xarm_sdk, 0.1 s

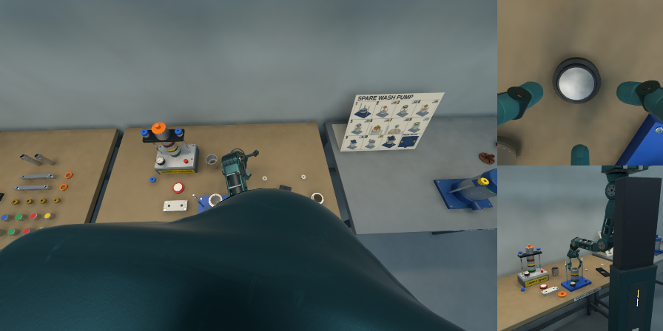R 439 176 65, -1 0 -100, -99 -17 1, 75, tips 0 -46 152, 40 23 153, -40 23 152. Base. Camera 90 18 892, 43 13 -89, 29 -96 0
arm.set_servo_cartesian([438.8, 176.1, 64.8, 179.6, 0.1, -80.3])
arm.set_gripper_position(432)
arm.move_thumb(0.0, -46.1, 152.2)
arm.move_index(39.6, 22.8, 152.6)
arm.move_middle(-39.7, 22.9, 152.4)
base.move(0.0, 0.0, 0.0)

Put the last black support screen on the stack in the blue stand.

arm.set_servo_cartesian([448.5, 170.0, 51.8, 180.1, -0.4, -80.7])
arm.set_gripper_position(435)
arm.move_thumb(0.0, -46.3, 152.3)
arm.move_index(39.7, 23.3, 152.6)
arm.move_middle(-40.3, 22.6, 152.4)
base.move(-0.1, 0.0, 0.0)
